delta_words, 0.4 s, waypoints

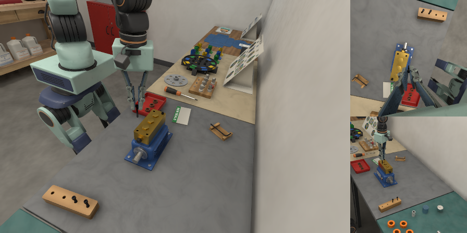R -88 322 433, 0 100 0, -99 0 -13, 8. Base. Camera 541, 7 64 76, 99 -10 0

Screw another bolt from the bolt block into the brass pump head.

R right 53 down 7 away 65 ccw 6 close 3 B500500500
